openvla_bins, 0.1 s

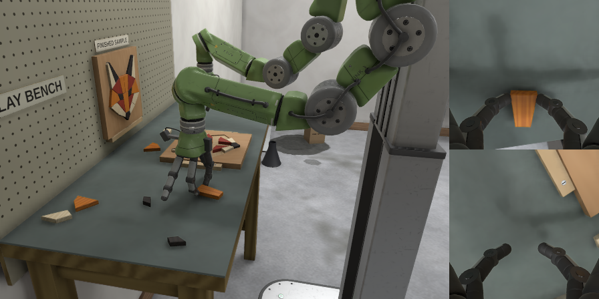R -73 -152 1323, -1 92 39, -72 27 -64, 126, tips 18 -104 128, 18 104 128, -18 26 147, -18 -26 147. L -76 90 876, 0 92 40, 43 -36 83, 126, tips 18 99 132, 18 -105 127, -18 -24 147, -18 24 147. Base. Camera 449, 0 -92 -39

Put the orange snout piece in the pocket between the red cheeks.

128 128 128 128 128 128 255 128 128 128 128 128 128 128 128 128 128 128 128 129 120 127 128 128 128 255 128 128 128 128 128 128 128 128 128 128 128 128 128 128 128
